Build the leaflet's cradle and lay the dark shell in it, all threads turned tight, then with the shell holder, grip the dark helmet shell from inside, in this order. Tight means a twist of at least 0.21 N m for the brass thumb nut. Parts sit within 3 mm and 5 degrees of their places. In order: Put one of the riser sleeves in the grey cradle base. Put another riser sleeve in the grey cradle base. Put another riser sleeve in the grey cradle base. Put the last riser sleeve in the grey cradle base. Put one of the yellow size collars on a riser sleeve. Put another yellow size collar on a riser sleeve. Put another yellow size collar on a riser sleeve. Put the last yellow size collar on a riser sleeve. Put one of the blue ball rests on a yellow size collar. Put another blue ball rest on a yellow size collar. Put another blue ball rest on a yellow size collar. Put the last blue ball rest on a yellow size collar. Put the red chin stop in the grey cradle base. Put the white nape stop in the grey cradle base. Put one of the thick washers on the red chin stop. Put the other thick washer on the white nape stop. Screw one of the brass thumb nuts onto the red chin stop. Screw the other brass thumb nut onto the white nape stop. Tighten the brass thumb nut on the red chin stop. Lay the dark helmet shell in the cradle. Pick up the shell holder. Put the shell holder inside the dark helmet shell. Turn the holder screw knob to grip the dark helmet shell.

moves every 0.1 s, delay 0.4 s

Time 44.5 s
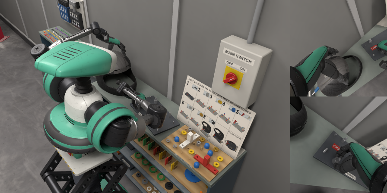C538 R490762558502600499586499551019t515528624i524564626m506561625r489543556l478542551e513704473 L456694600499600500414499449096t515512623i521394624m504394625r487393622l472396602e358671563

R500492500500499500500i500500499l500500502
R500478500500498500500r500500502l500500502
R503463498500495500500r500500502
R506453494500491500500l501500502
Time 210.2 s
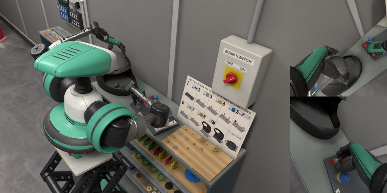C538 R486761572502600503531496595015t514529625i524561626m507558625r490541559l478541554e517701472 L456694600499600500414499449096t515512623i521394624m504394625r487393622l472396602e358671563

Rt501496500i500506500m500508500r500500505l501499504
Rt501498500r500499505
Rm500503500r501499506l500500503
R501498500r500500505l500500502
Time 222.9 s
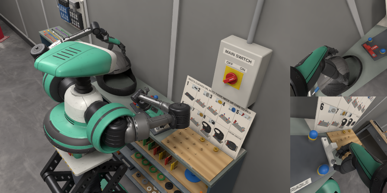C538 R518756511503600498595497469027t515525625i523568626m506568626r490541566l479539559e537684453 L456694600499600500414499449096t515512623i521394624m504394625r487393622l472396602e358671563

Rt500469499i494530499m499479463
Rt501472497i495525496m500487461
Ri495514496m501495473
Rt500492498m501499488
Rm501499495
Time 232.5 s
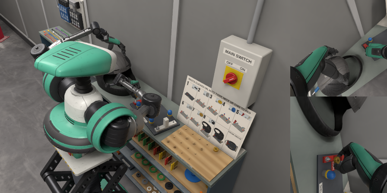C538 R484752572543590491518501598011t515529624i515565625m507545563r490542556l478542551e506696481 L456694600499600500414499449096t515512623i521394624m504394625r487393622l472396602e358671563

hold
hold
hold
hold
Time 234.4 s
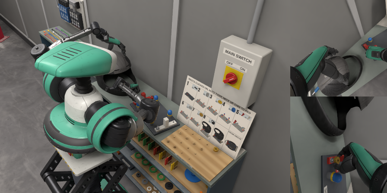C538 R485757572543590492518501598011t515529624i515565625m507545563r490542556l478542551e505701480 L456694600499600500414499449096t515512623i521394624m504394625r487393622l472396602e358671563

R500505500e496509498
hold
hold
hold
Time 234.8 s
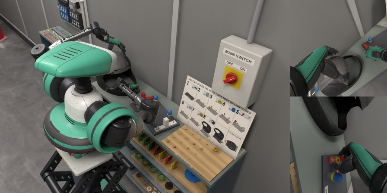C538 R485758572543590492518501598011t515529624i515565625m507545563r490542556l478542551e504703479 L456694600499600500414499449096t515512623i521394624m504394625r487393622l472396602e358671563

Rt501508498i501493498
Rt500499500i500499500
Ri500501500
Rt500498500i500501500
R496500498
R490500495500501500500
R495500493
R512500493
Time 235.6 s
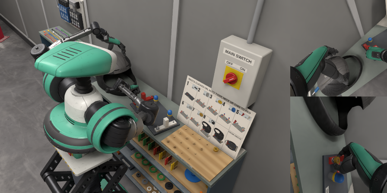C538 R485759572543590492518501598013t514527624i515567625m507545563r490542556l478542551e503704479 L456694600499600500414499449096t515512623i521394624m504394625r487393622l472396602e358671563

R521500499i501494499
R518500510
R501499516i501494499
R483499513i500499500m500499505r500498503l500500502
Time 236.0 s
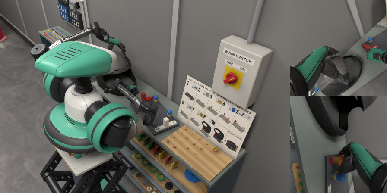C538 R483759570543590492518500598017t514526624i515572626m507545563r490542556l478542551e505705478 L456694600499600500414499449096t515512623i521394624m504394625r487393622l472396602e358671563

R477500502i500502500m500499507r500497503l501498505
R482499489t505505500r500498503
R499499485t505507499m500500502r500500502
R518500487m500500502r500500502l500500502
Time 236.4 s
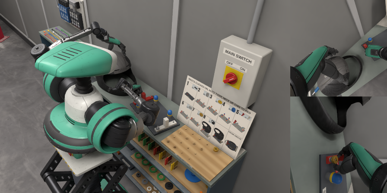C538 R487759574543590491519501598016t512524624i516565625m507545563r490542556l478542551e501704480 L456694600499600500414499449096t515512623i521394624m504394625r487393622l472396602e358671563

R523500497t500501500i499499500m500500502r500500502l500500502
R517500509t499499501i499495500r500500502e500493503
R500499516l500499501e487492511
R483499513t500499500i500499500m499500502r500500502
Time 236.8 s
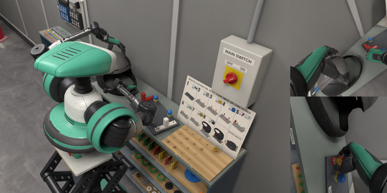C538 R482759571543590492518500598016t515526624i516571625m507544569r490540560l479540556e504705478 L456694600499600500414499449096t515512623i521394624m504394625r487393622l472396602e358671563

R477500501r500500502l500500501
R482499489t505505499l501500501
R499499485t505507499m500500501r500501501
R517500487t501502500m500500501r500501501
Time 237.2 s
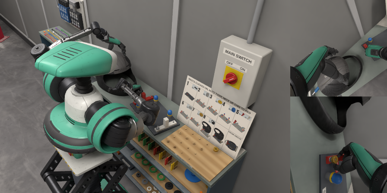C538 R487759574543590491519501598017t512523625i515568626m507544571r490540562l478540558e501703480 L456694600499600500414499449096t515512623i521394624m504394625r487393622l472396602e358671563

R523500497r500501501l500500501
R517501509i500495499r500500501
R500500516
R482499513i500499500m500500501
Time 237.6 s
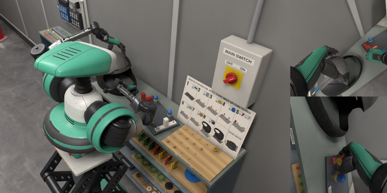C538 R482759571543590492518500598016t516526624i515571626m506544573r490540564l479539559e504705478 L456694600499600500414499449096t515512623i521394624m504394625r487393622l472396602e358671563

R477499502
R482499490
R499499485t504507499e514501493
R517500487t501503499
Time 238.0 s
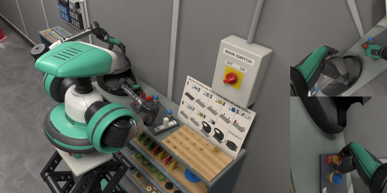C538 R487760574543590491519501598017t513523625i515568625m506543573r490540565l479539559e501704480 L456694600499600500414499449096t515512623i521394624m504394625r487393622l472396602e358671563

R523500497t500501500
R517501509t499499500i500495499
R500499515
R482499513i500499500
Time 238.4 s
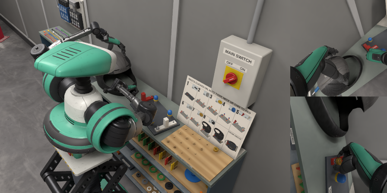C538 R482759571543590492518500598016t515526624i515571626m506543574r490540565l479539559e504705478 L456694600499600500414499449096t515512623i521394624m504394625r487393622l472396602e358671563

R477500502
R481499489t505505500
R499499484t505508499
R518500487t502503500
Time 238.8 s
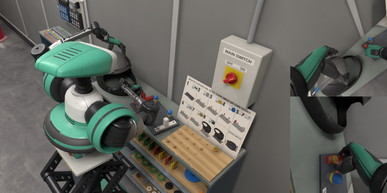C538 R487759574543590491519501598017t513523625i515568625m506543574r490540566l479539559e501704480 L456694600499600500414499449096t515512623i521394624m504394625r487393622l472396602e358671563

R523500498t500501500e513496495
R517500509t499499500
R500499515
R482500513
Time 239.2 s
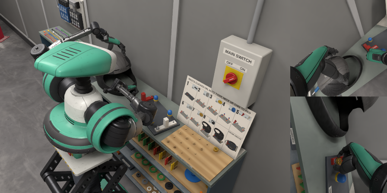C538 R482759571543590492518500598016t516526624i515571626m506543574r490540565l479539559e504705478 L456694600499600500414499449096t515512623i521394624m504394625r487393622l472396602e358671563

R477500502
R482499489t505505500
R499499484t505508500
R518500487t502503500
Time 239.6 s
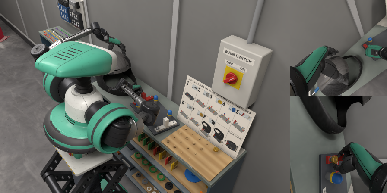C538 R487760574543590491519501598017t513523624i515568626m506543574r490540566l479539559e501704480 L456694600499600500414499449096t515512623i521394624m504394625r487393622l472396602e358671563

R523500498t500501500
R517500510t499499500
R500499515
R483500512
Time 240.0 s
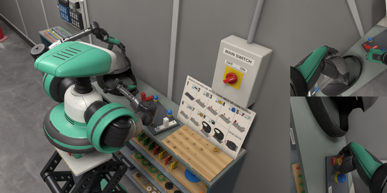C538 R482759571543590492518500598016t516526625i515571626m506543574r490540565l479539559e504705478 L456694600499600500414499449096t515512623i521394624m504394625r487393622l472396602e358671563

R477500502e488498507
R482499490
R499499485t505507499
R517500487t502503499
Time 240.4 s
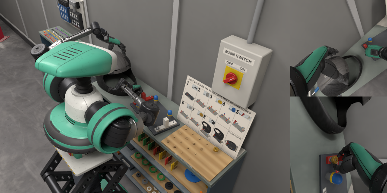C538 R487760574543590491519501598017t513524625i515568626m506543574r490540566l479539559e501704480 L456694600499600500414499449096t515512623i521394624m504394625r487393622l472396602e358671563

R522500497t500501500
R517500509t499499500
R500500515
R483499513
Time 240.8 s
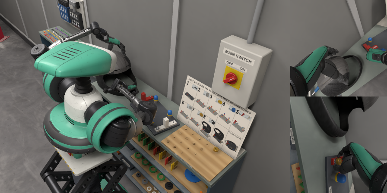C538 R483760571543590492518500598016t515526624i515571626m506543574r490540565l479539559e504705478 L456694600499600500414499449096t515512623i521394624m504394625r487393622l472396602e358671563

R481500504
R492499495t505505500
R503499491t505508499
R505500494t504507499
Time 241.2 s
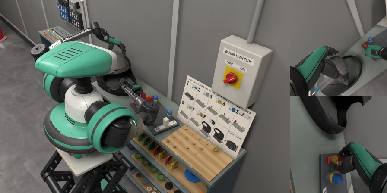C538 R487760574543590491519501598017t512523625i515568626m506543574r490540566l479539559e501704480 L456694600499600500414499449096t515512623i521394624m504394625r487393622l472396602e358671563

R502500498t502505499
Rt500502500
Rt499501500
R497499498
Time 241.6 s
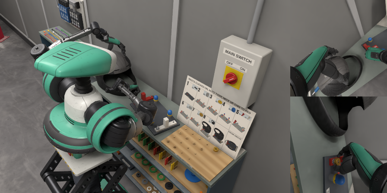C538 R484760572543590492518500598015t516525624i515568626m506543574r490540566l479539559e503705479 L456694600499600500414499449096t515512623i521394624m504394625r487393622l472396602e358671563

R490500495
R495500493t499500500e503499499
R510500493e512497495
R520500499t499499500
R517500509t500499500i500494499
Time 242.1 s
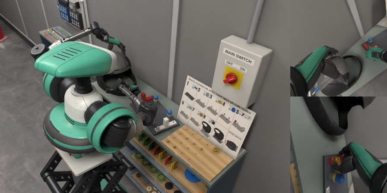C538 R484760572543590492518500598014t516527624i515568626m506543574r490540565l479539559e503705479 L456694600499600500414499449096t515512623i521394624m504394625r487393622l472396602e358671563

R501500515
R483499513i500499500
R477500502i500501500
R481499490
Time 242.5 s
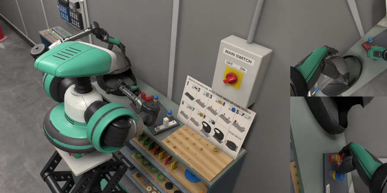C538 R488760571543590491518501598014t515527624i515569626m506543574r490540566l479539559e505704478 L456694600499600500414499449096t515512623i521394624m504394625r487393622l472396602e358671563

R498499485t505507499
R517500487t502503500
R523500497t500501500
R517500509i499495499
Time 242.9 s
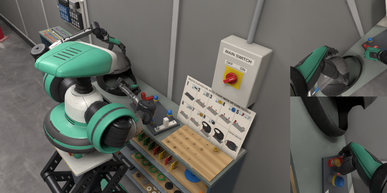C538 R482760574543590491518501598018t513522625i515568625m506543574r490540566l479539559e501704480 L456694600499600500414499449096t515512623i521394624m504394625r487393622l472396602e358671563

R500499515t499499500
R482499513i500499500
R477500502e488498507
R482499490
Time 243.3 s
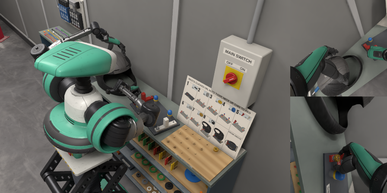C538 R488760571543590491518501598015t516527624i515569626m506543574r490540566l479539559e505705478 L456694600499600500414499449096t515512623i521394624m504394625r487393622l472396602e358671563

R499499485t504507499
R517500487t502503500
R523500497t501501500
R517501509i500495499
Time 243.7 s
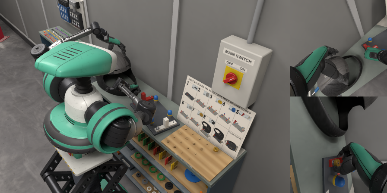C538 R481760573543590492518500598017t514524624i515568625m506543574r490540566l479539559e501704480 L456694600499600500414499449096t515512623i521394624m504394625r487393622l472396602e358671563

R500500515
R482499513t500499500
R477499502
R482499490t504505499
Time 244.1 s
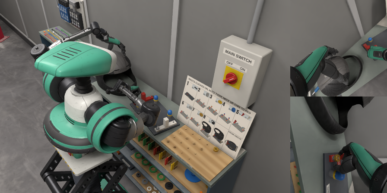C538 R488760571543590492518500598015t516526624i515569626m506543574r490540566l479539559e505704478 L456694600499600500414499449096t515512623i521394624m504394625r487393622l472396602e358671563

R499499485t503507499
R517500487e520499490
R523500497t500501500
R517501509
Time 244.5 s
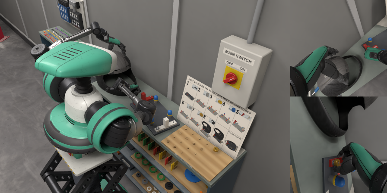C538 R482760574543590491518501598018t514522625i515568625m506543574r490540566l479539559e501705480 L456694600499600500414499449096t515512623i521394624m504394625r487393622l472396602e358671563

R500500515t500499500
R482499513
R477499502
R482499490t504505500
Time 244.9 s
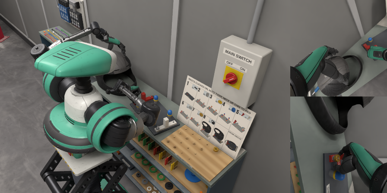C538 R488760571543590492518500598014t516527624i515569625m506543574r490540566l479539559e505704478 L456694600499600500414499449096t515512623i521394624m504394625r487393622l472396602e358671563

R499499485t504508499
R517500487t501503500
R523500497t499500500
R517500509
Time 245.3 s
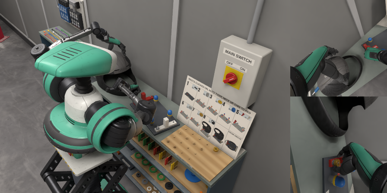C538 R482760574543590491518501598018t514522624i515568625m506543574r490540565l479539559e501704480 L456694600499600500414499449096t515512623i521394624m504394625r487393622l472396602e358671563

R500499515
R482499513
R477500502e488497507
R482499490t505505500
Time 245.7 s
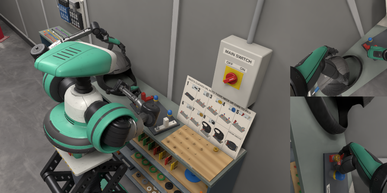C538 R488760572543590491518501598014t515526624i515568625m506543574r490540566l479539559e505705478 L456694600499600500414499449096t515512623i521394624m504394625r487393622l472396602e358671563

R499499485t505507499
R517501487t502503500
R523500497t500501500
R517500509t499499500
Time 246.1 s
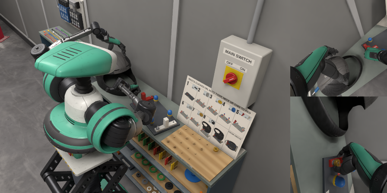C538 R482760574543590491518501598018t513522625i515568625m506543574r490540566l479539559e501704480 L456694600499600500414499449096t515512623i521394624m504394625r487393622l472396602e358671563

R500499515
R482500513
R477500502
R482499490t505505500
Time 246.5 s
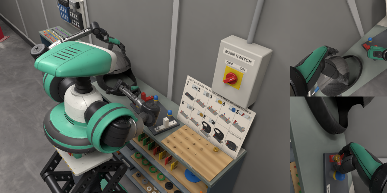C538 R488760571543590492518500598014t516527624i515569625m506543574r490540566l479539559e505704478 L456694600499600500414499449096t515512623i521394624m504394625r487393622l472396602e358671563

R499499485t505508499
R517500487t502503500
R523500497t500501500
R517500509t499499500e501494503
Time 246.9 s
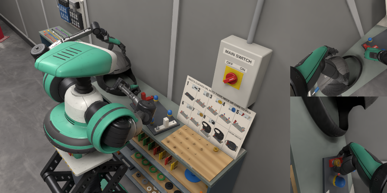C538 R482760574543590491518501598018t513522625i515568625m506543574r490540566l479539559e500705480 L456694600499600500414499449096t515512623i521394624m504394625r487393622l472396602e358671563

R500499515
R482499513
R481500504
R492499495t504505500
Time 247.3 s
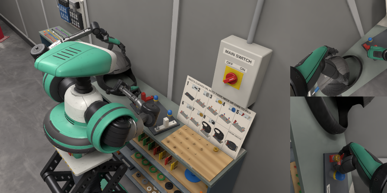C538 R488760571543590491518501598014t516527624i515569625m506543574r490540566l479539559e505704478 L456694600499600500414499449096t515512623i521394624m504394625r487393622l472396602e358671563

R504499491t505508499
Rt504507499
R502500498t502504499
Rt500501500
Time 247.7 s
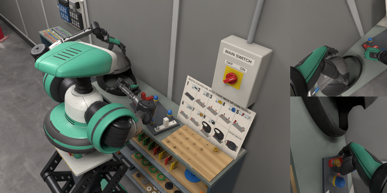C538 R483760574543590491518501598020t512520625i515568625m506543574r490540566l479539559e501704480 L456694600499600500414499449096t515512623i521394624m504394625r487393622l472396602e358671563

Rt499501500
R496500498
R490500495t499501500
R495500493t499500500
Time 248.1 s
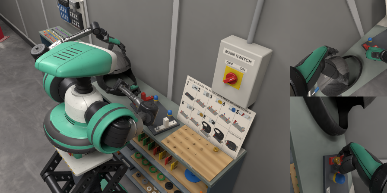C538 R485760572543590491518501598014t517526624i515568625m506543574r490540566l479539559e503704479 L456694600499600500414499449096t515512623i521394624m504394625r487393622l472396602e358671563

R511500493t499499500i500499500
R520500499i500496500
R517500509
R501499515
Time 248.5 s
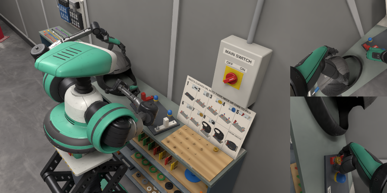C538 R483760571543590492518500598015t515527624i515571626m506543574r490540566l479539559e503705479 L456694600499600500414499449096t515512623i521394624m504394625r487393622l472396602e358671563

R483499513i500499500e481494512
R477500502r500500501
R481499490t505504500
R498500484t505507500
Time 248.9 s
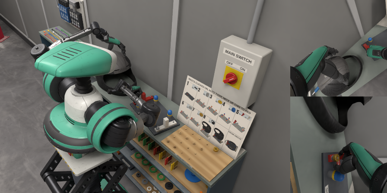C538 R488760573543590491518501598014t515526624i515568626m506543574r490540565l479539559e503704479 L456694600499600500414499449096t515512623i521394624m504394625r487393622l472396602e358671563

R517500487t502503500
R524500498t500501500
R518500509i500495499
R500499515t499499500
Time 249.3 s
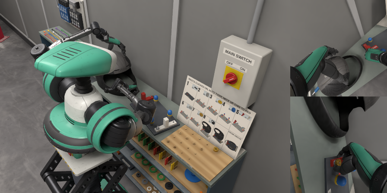C538 R481760572543590492518500598016t515525624i515568626m506543574r490540566l479539559e502705479 L456694600499600500414499449096t515512623i521394624m504394625r487393622l472396602e358671563

R482499513
R477500502
R482499490t505505499
R499499485t505508499e514501493
